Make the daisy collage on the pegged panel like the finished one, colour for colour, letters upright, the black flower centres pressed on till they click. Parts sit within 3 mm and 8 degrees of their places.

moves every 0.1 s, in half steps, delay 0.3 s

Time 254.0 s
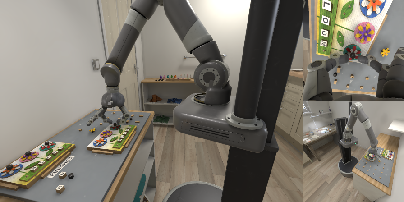C519 R445583418493600500400493496021t500476658i530623659m500521660r470620661e513437413

Rr500503497
R500500500r500503497
Rr500503497
Rr500503497
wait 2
R500504500t500505500i500502498m500495500r500509492
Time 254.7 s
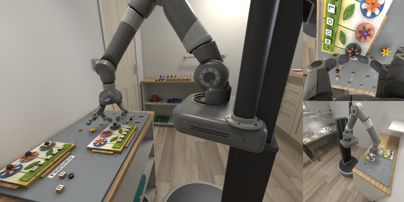C519 R445580418500600500400500496021t500476658i530623659m500521660r470617664e512438413

R500508500r500509492
R500508500m500495500
R502506499t500504500m500495500
Rm500495500
R500502500t500503500m500495500
R498506501t500504500m500495500
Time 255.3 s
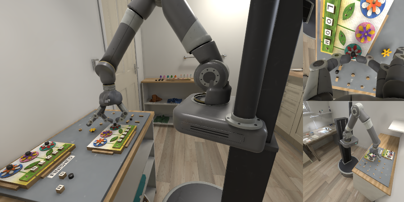C519 R445581418500600500400500496012t500481658i530622659m500516660r470620661e511438413

R500510500t500504500m500495500
R500514500t500505500m500496500
R501516502t500505500
R500524500t500502498i500501499m500495497r500503497
R498532501r500502498
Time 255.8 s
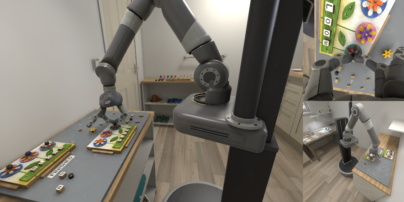C519 R445583418500600500400500496000t500486658i530622659m500508660r470620661e510439413

R498538501i500500499
R500542500501500497500i500500499r500502498
hold
hold
R501524502
